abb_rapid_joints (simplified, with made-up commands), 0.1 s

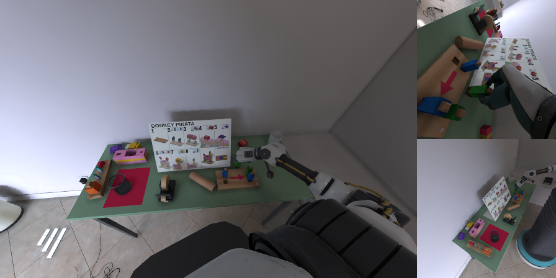R joints -17 57 107 81 -41 -73, 404 -387 117, 42 -11 -90, 41 91 8, 9, tips 15 29 124, 15 62 125, 7 45 62, -10 42 56, -22 42 51. Torso joints 445. Base. Head -25 46. Camera 63 -40 769, 63 -29 -72, -42 -91 0
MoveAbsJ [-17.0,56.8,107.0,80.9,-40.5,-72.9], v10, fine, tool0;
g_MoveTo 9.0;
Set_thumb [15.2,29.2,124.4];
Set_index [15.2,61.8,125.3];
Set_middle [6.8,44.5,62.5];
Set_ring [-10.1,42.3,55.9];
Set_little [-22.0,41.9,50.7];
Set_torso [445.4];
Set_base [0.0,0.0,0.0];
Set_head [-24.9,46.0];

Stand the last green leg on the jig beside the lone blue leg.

MoveAbsJ [-30.1,62.2,115.3,82.5,-26.3,-73.2], v600, fine, tool0;
g_MoveTo 0.0;
Set_thumb [17.2,51.6,117.2];
Set_index [18.7,39.6,117.0];
Set_middle [6.8,44.6,62.5];
Set_ring [-10.1,43.3,55.9];
Set_little [-21.6,41.9,50.6];
Set_base [0.1,0.0,0.0];
